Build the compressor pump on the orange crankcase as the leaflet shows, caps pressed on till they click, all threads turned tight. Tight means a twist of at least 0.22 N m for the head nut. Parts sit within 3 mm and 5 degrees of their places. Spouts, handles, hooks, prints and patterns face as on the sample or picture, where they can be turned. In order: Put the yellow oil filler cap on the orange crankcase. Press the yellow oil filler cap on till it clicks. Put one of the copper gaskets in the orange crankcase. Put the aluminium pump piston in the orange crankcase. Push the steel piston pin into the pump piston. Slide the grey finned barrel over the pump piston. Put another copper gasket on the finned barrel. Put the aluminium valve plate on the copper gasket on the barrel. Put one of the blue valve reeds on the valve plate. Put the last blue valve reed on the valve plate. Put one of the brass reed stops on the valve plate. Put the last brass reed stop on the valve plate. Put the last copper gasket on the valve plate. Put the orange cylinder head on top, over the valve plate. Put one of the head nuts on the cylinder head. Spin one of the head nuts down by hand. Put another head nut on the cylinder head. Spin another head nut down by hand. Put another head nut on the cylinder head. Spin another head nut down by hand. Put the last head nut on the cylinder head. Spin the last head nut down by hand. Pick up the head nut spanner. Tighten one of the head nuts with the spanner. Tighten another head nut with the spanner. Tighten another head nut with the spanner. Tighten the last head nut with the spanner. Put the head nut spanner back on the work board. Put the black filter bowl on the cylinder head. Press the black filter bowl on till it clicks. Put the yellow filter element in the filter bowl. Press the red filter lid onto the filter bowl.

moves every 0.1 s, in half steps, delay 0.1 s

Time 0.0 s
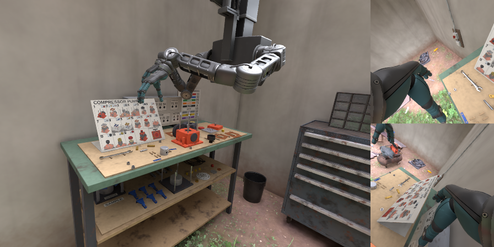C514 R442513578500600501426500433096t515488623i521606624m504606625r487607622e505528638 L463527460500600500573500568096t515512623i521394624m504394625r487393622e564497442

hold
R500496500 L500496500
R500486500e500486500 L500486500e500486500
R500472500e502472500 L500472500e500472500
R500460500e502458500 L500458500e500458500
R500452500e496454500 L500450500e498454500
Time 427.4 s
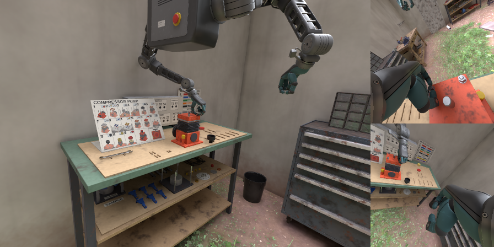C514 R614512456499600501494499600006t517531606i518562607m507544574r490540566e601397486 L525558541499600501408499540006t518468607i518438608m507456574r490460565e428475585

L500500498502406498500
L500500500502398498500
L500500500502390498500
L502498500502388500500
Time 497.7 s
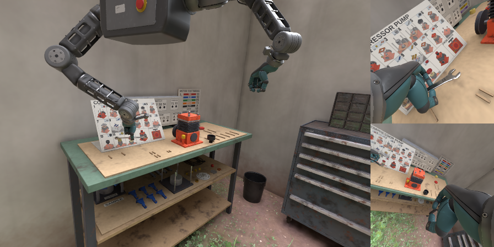C514 R580512455499600500469499595006t517531606i518562607m507544574r490540566e560397480 L428589485499600507542507409002t518466606i518443607m507455562r490457555e367489455

L449546447500460502500
L455542453500464500500
L467530463500472500500
L479518477500482500500
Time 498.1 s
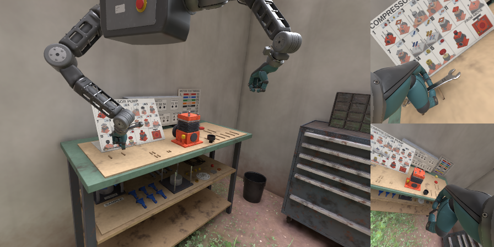C514 R580512455499600500469500595006t517531606i518562607m507544574r490540566e560397480 L419597475497600507562507422002t518466606i518443607m507455562r490457555e371489450

L490508490
hold
hold
hold
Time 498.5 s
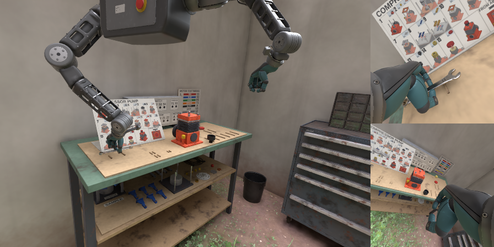C514 R580512455499600500469499595006t517531606i518562607m507544574r490540566e560397480 L416600472497600507568507427002t518466606i518443608m507455562r490457555e373489448

L500514502494498500500e502508510
L500526502490498498500
L500528504490498498500
L500522500
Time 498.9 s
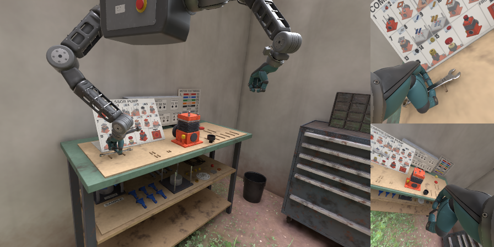C514 R580512455499600500469499595006t517531606i518562607m507544574r490540566e560398480 L417603472498600503569503428002t518466606i518443608m507455562r490457555e373491449

L500512500
L500504500498500498500
hold
L498500500500500500500
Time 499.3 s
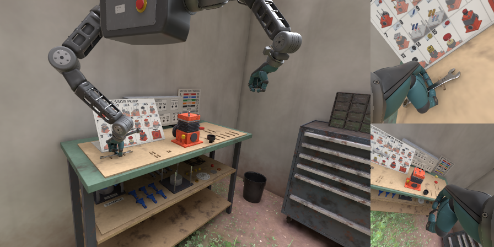C514 R580512455499600500469499595006t517531606i518562607m507544574r490540566e560397480 L416606472499600500569501428002t518466606i518443608m507455562r490457555e374491450

hold
hold
Lt500495498i501505497
Lt500498499i500502499
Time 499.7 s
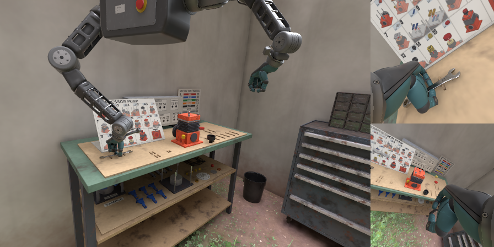C514 R580512455499600500469499595006t517531606i518562607m507544574r490540566e560398480 L416606472498600501569502428002t518466606i518443608m507455562r490457555e374491450

Lt500501500i500499500
Lt500503500i500497500
Lt500506500i499496500
Lt500506500i499493499m500501505r500502504
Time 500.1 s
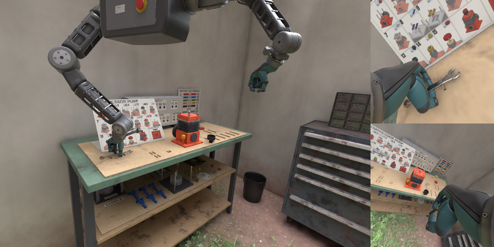C514 R580512455499600500469499595006t517531606i518562607m507544574r490540566e560398480 L416606472498600501569502428007t517469606i518439608m507455562r490457555e374491450

Lt500502500i499495500m500502507r500503506
Li500498500m500501508r500502508
L500498500m499500506
L500492500m499500505r500500504
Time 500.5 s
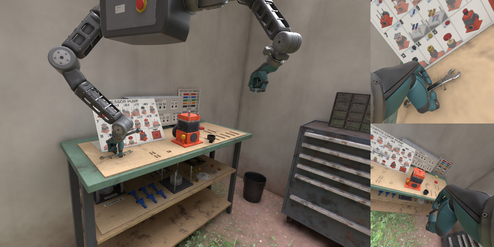C514 R580512455499600500469499595006t517531606i518562607m507544574r490540566e560398480 L416605472498600501569502428011t517472606i518435608m507456571r490460563e374491450

L500482500
L500464500r500500502
L500448500
L498448500
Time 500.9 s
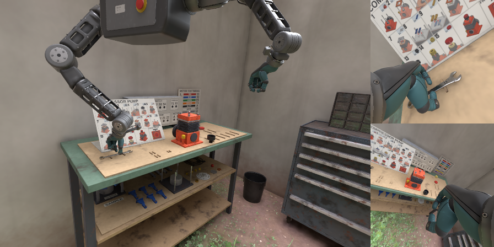C514 R580512455499600500469499595006t517531606i518562607m507544574r490540566e560398480 L417600472498600501569501428010t517471606i518435608m506457574r490460566e372490449

L500458500
L502476500
hold
hold
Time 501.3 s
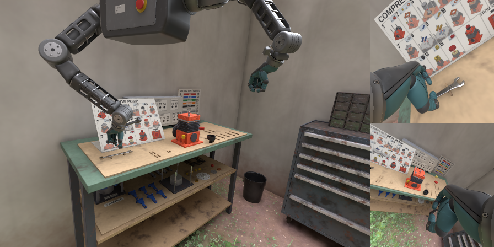C514 R580512455499600500469499595006t517531606i518562607m507544574r490540566e560398480 L417593472498600501569502428010t517471606i518435608m506457574r490460566e368485447

hold
Lt500501501i499499502m500500501
Lt501507509i499491511m500499512
Lt501521517i499477517m499488533
Lt500531516i506466513m498458547
Lt498532507i505471504m501445536
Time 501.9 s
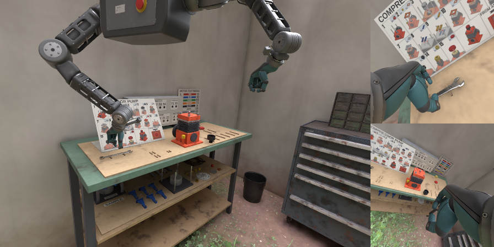C514 R580512455499600500469499595006t517531606i518562607m507544574r490540566e560398480 L417593472498600501569502428025t518480616i516423620m506456589r490460566e368485448

Lt497520500i506487500m501452516
Lt497510498i503495499m502473502
hold
hold
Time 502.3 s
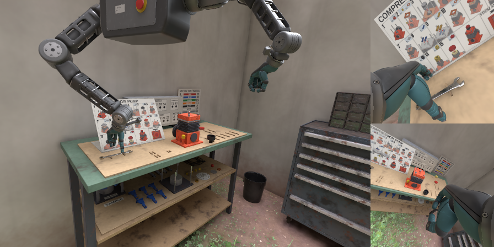C514 R580512455499600500469499595006t517531606i518562607m507544574r490540566e560398480 L417593472498600501569502428096t516511623i523396625m506397626r490460566e368485448

B501500499
B505499491
B513497478
B522494462
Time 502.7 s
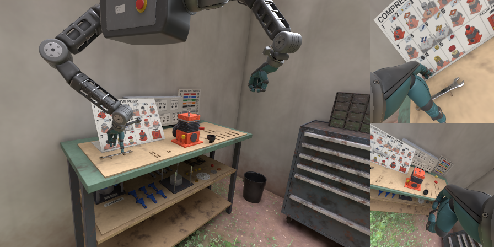C514 R581512454499600500470499595006t517531606i518562607m507544574r490540566e561398480 L417593473498600501569502427096t515512623i524395624m506394625r490460566e368485449

B530493449
B537493437
B542493429
B546494424
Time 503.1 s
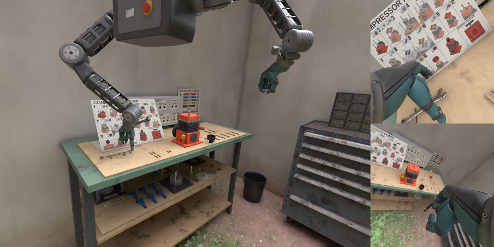C514 R591512444499600501485499599006t517531606i518562607m507544574r490540566e578398472 L432593489498600501556502417096t515512623i524395624m506394625r490460566e383485477

B547497422
L498500502 B546499424
B542501429
B537504438
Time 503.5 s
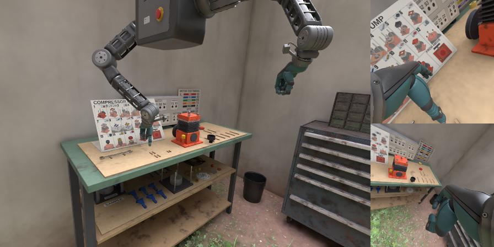C514 R600512433499600501504499600006t517531606i518562607m507544574r490540566e590398464 L452593507499600501539502408096t515512623i524395624m506394625r490460566e398485501

B530505449
B522504463
B512503478
hold
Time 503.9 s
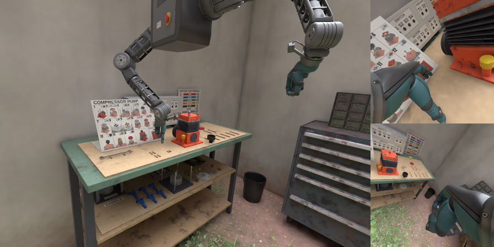C514 R604512425500600501519499598006t517531606i518562607m507544574r490540566e599398457 L469593520499600501525502403096t515512623i524395624m506394625r490460566e415485523

hold
hold
hold
hold
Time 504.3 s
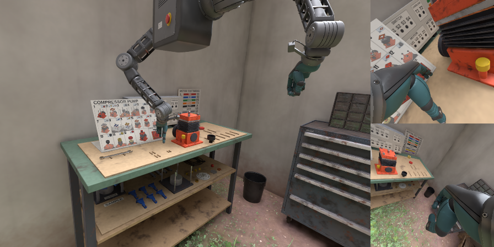C514 R603512424500600501521499598006t517531606i518562607m507544574r490540566e599398456 L470593521499600501524502403096t515512623i524395624m506394625r490460566e416485524

hold
L500498500t500498501i500501501m500501500
L504490502t500483502i500515501m500512500
L508478502i500514501
L514456506500502500500i500511500m500512500
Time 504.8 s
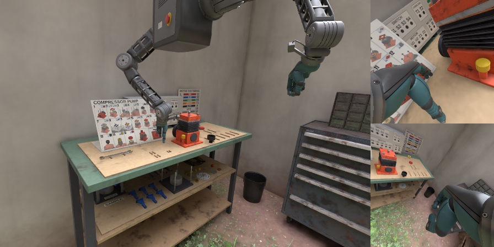C514 R603512424500600501521499598006t517531606i518562607m507544574r490540566e599398456 L471592521499600501524502403085t515503625i524404626m506401625r490460566e415485524

L520438509t500501500i500497500m500501500
L524426511500502500500t501495500i500502500m500505500r500500499
L526422511502502500500t500499500i500500499m500501500r500501500
L524420511502504502500t500493500i500504500m500504500r500500499e484482512
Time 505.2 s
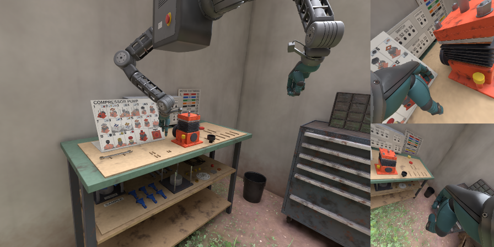C514 R603512424500600501521499598006t517531606i518562607m507544574r490540566e599398456 L474581523499600501523502403075t515497625i524407626m506407625r490460566e412481525

L526420511t500489500i500505501m500505500r500500497e486484514
L528420511500504500500t500501500i500502500m500501500r500499500
L528422511t500497500i500505500m500504500r500500499
L526422511t500507499i500499499m500499500r500500502
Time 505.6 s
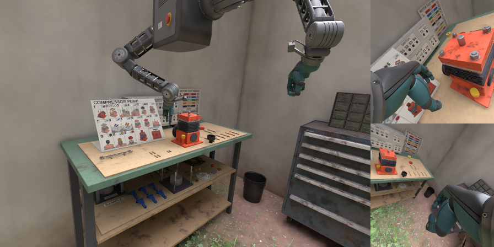C514 R603512424500600501521499598006t517531606i518562607m507544574r490540566e599397456 L480564525498600502520502402061t515488625i524413626m506412625r490460564e409478528

L528420511502502500500
L534420513502504500500m500499500e500502502
L544422515500506500500i500499500e510514500
L563436522500508500500e526534495
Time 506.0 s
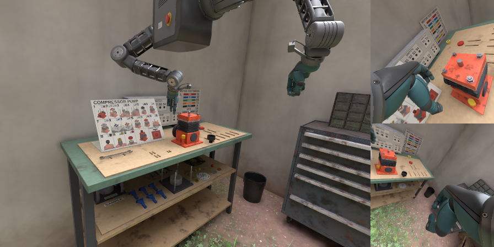C514 R603512424500600501521499598006t517531606i518562607m507544574r490540566e599398456 L487546527498600502518503402068t515495624i524412625m506411625r490460566e408477528

L581450526500508500500e546554487
L595468531500510500500e563566480
L601480535500510498500e573568470
L603500535500510498500e581568476
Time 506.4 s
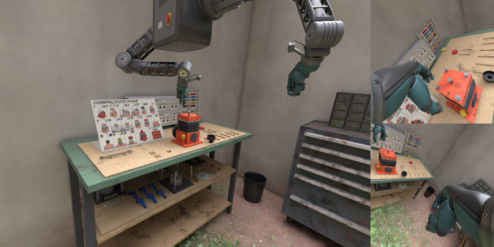C514 R603512424500600501521499598006t517531606i518562607m507544574r490540566e599397456 L501537532498600502513502401068t515495624i524411625m506412625r490460566e416486525

L601516533500510498500e586564490
L597534533500512500500e584556504
L593548530498510500500e580546508
L589556530498510498500e576538512
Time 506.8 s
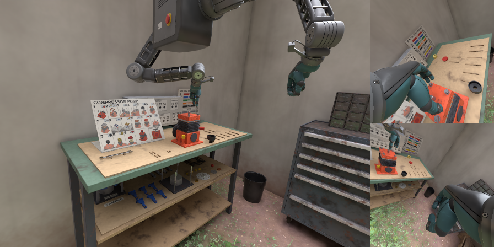C514 R603512424500600501521499598006t517531606i518562607m507544574r490540566e599398456 L521540539498600502506502400068t515495624i524411625m506412625r490460566e433499522

L585560528500508498500e570532514
L567570522500508498500e556524513
L548576513e543518529
L528582509500504500500e533514551
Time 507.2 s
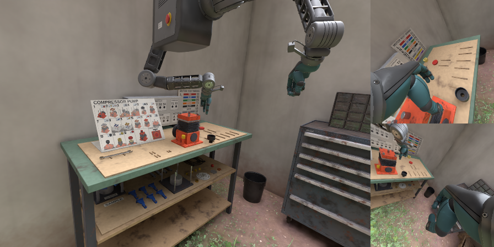C514 R603512424500600501521499598006t517531606i518562607m507544574r490540566e599398456 L540555545499600501500501400068t515495624i524411625m506412625r490460566e450506526

L522582509e530510565
L520582509e531508557
L518580506498502500500e533506547
L516574504e531506537
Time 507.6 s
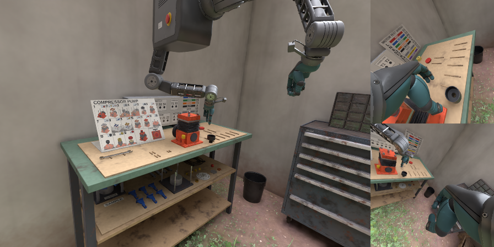C514 R603512424500600501521499598006t517531606i518562607m507544574r490540566e599397456 L544569546499600502498501400068t515495624i524411625m506412625r490460566e455508535

L514562504e527504523
L510544504
L506526502
L502512500
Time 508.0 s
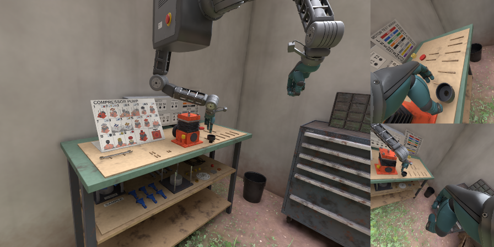C514 R603512424500600501521499598006t517531606i518562607m507544574r490540566e599398456 L547582547498600501497501400068t515495624i524411625m506412625r490460566e461509540

hold
L500500500500502500500
hold
L502502502
